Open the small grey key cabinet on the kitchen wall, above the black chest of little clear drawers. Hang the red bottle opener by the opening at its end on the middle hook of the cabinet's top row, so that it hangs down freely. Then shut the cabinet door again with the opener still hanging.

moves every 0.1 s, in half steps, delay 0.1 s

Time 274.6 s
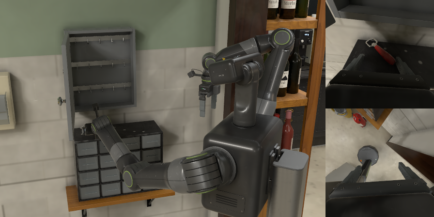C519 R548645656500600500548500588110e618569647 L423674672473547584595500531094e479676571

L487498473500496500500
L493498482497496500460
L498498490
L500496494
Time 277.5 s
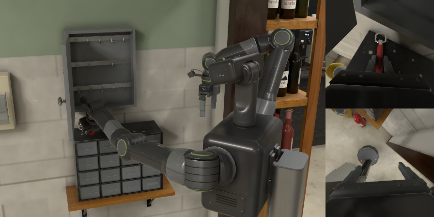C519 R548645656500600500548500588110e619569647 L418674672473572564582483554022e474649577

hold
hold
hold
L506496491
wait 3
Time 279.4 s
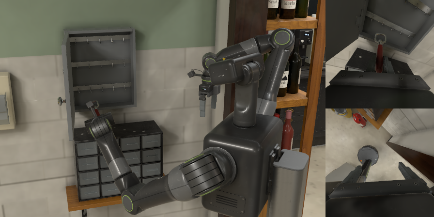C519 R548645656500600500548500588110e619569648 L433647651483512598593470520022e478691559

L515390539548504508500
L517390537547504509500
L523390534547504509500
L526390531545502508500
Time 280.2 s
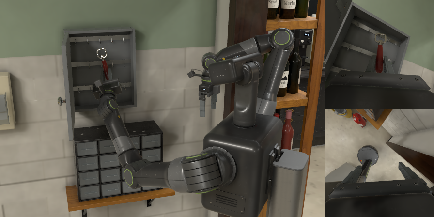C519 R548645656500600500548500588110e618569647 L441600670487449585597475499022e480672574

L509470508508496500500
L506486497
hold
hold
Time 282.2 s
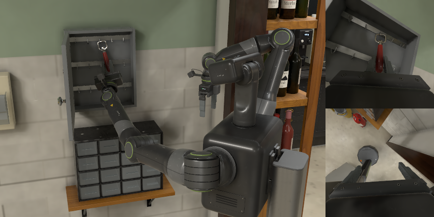C519 R548645656500600500548500588110e618569647 L439598687486446583597475500022e480653580

hold
L504502493500502500525
hold
hold
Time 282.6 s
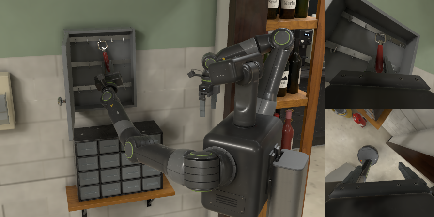C519 R548645656500600500548500588110e618569647 L439598686486445582597475499022e480653580

hold
hold
hold
hold
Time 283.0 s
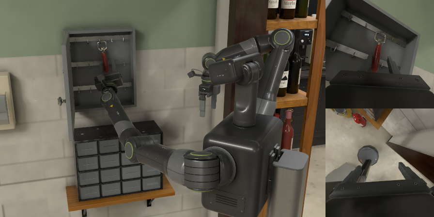C519 R548645656500600500548500588110e618569647 L439599687486445583597475499047e480653580

hold
L503496489
L507496479
L512498467
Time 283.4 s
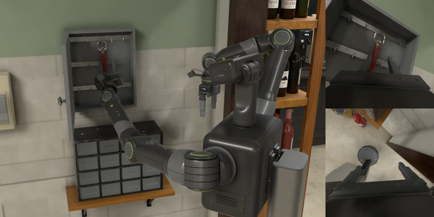C519 R548645656500600500548500588110e618569647 L439598686486445583597475499047e480654580

L516498455
L516496443
L516498440
L516498449
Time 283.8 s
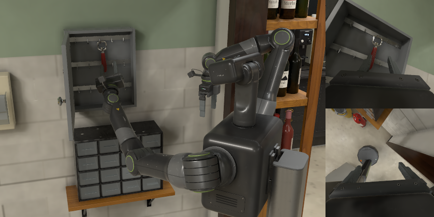C519 R548645656500600500548500588110e618569647 L442598677486446583597475500047e481664578

L511496469
L505496486500500500500
hold
hold
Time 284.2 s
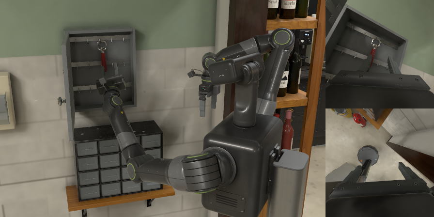C519 R548645656500600500548500588110e618569647 L443598672486446583597475500047e482670576

hold
hold
L497494466499502504494
L489494436497504509483
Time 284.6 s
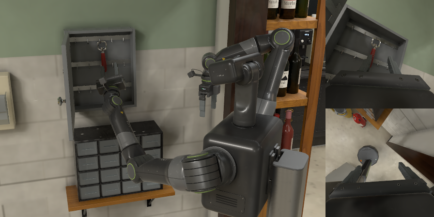C519 R548645656500600500548500588110e618569647 L443598672487446583597475499047e482671576

L483496411493506510500
L483498397487506513473
L485498393485504513500
L486494394486502511491
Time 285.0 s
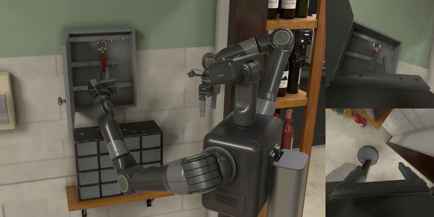C519 R548645655500600500548500588110e618569647 L439598650494453588599484498020e472678563

L486490394487500510500
L486488394487500507489
L487488393486502506500
L487490390485502507500
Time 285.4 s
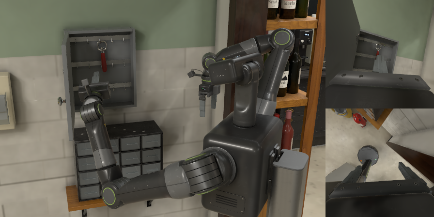C519 R548645656500600500548501588110e619569648 L435596627497462593599490499000e460679545

L485492387482500507500
L480494388480498509500
L471496393479496507500
L456498401479494504500
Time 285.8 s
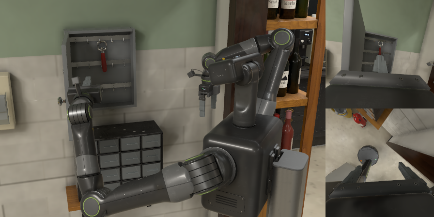C519 R548645655500600500548500588110e619569648 L431596606498475597600495501000e450675526

L437496413480490503500
L419494432483488503500
L412496470484488502500
L417500508484488502500
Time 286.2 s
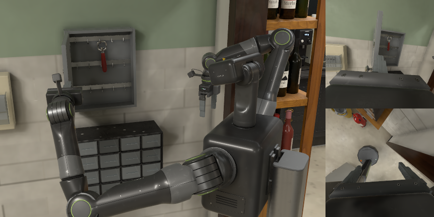C519 R548645655500600500548500588110e619569648 L416595588490489599600497509000e445664503

L447502546484494502500
L484502565486498503500
L523500551492500503500
L551498525497502500500
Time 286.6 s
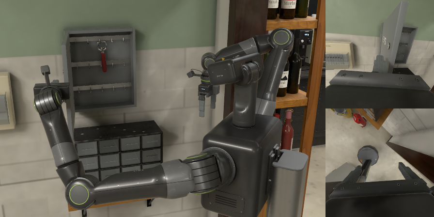C519 R548645656500600500548500588110e618569648 L406596598487499599599500513000e443656513

L562496511
L567496509500502500500
L575498518500504500500
L585500530500506500500
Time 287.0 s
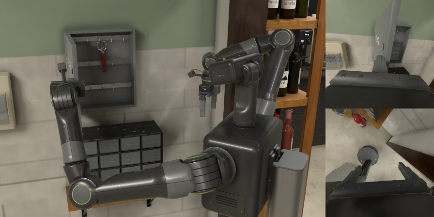C519 R548645655500600500548500588110e619569648 L422595602489500599599500511000e444660519

L592500543500506500500
L594500550500506500500
L590498557
L586498561500504500500
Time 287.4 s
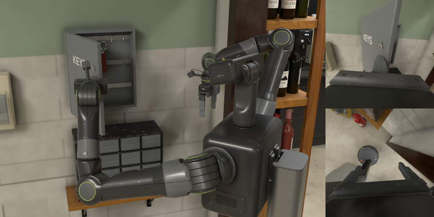C519 R548645656500600500548500588110e618569648 L439596612493500600600500507000e447663530

L580496567500506500500
L570498571500506500500
L562500577500506500500
L557498581500506500500
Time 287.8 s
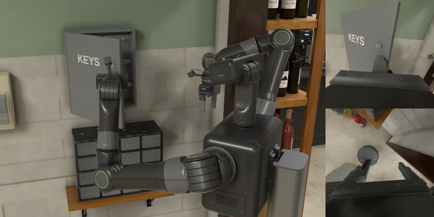C519 R548645656500600500548500588110e618569647 L457596631497500600600500503000e461666557

L549498584500504500500
L542498589501504501500
L534498592501504501500
L522498592500504500500
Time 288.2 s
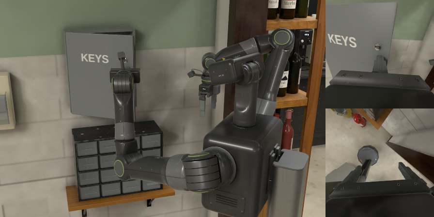C519 R548645656500600500548500588110e618569647 L465596649500500600600500500000e471665570

L514498589500504500500
L507498582500504500500
L499498569501504499500
L495498557
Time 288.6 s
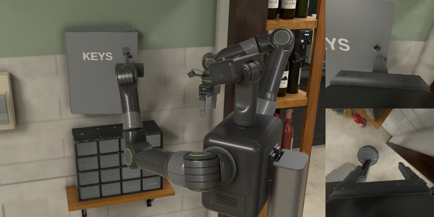C519 R548645656500600500548500588110e618568647 L468596670504501600600500496000e479658578

L495498542501502501500
L493496533
L490498527
L493498524501502499500
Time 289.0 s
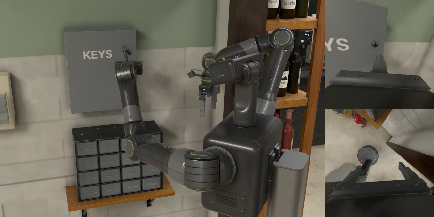C519 R548645656500600500548500588110e618568647 L467596680505500600600501495000e481652581

L495498523
L493498518
L496498510
hold
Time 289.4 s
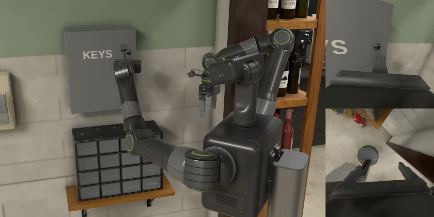C519 R548645656500600500548500588110e618568647 L465596686506500600600500494000e481647582

hold
L501498496
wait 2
L504498467500500500514
L505498438500500500534
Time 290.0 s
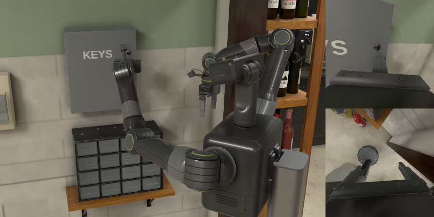C519 R548645656500600500548500588110e618569647 L465596686506500600600500494000e481647582

L505498415
L509496405500500500540
L508498418500500500532
L506498442
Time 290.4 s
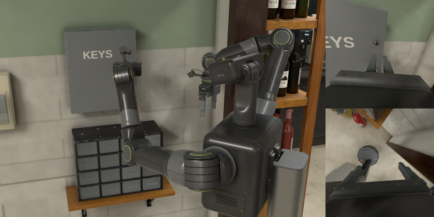C519 R548645656500600500548500588110e618568647 L466596670506500600600500494026e478657578

L507498470
hold
hold
L501498496
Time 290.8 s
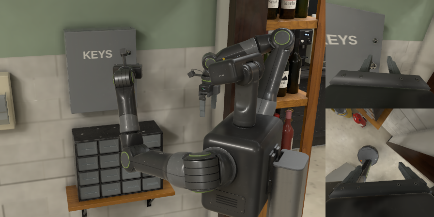C519 R548645656500600500548500588110e618569647 L467596663506500600600500494044e477660576

hold
hold
L499498493
L499498496
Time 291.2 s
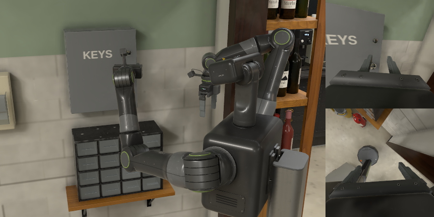C519 R548645656500600500548500588110e618569647 L467596663506500600600500494044e477660576

hold
L500498497
hold
hold
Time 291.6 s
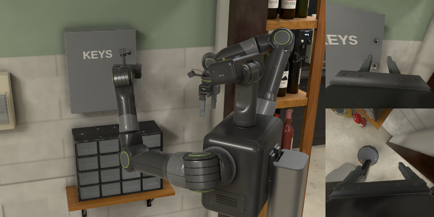C519 R548645656500600500548500588110e618569647 L467596663506500600600500494044e476660576

hold
hold
hold
hold
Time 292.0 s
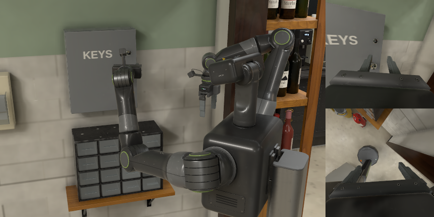C519 R548645656500600500548500588110e618569647 L467596663506500600600500494044e476660576

hold
hold
hold
hold
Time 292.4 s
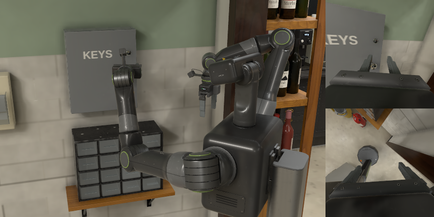C519 R548645656500600500548500588110e618569647 L467596663506500600600500494044e476660576

done
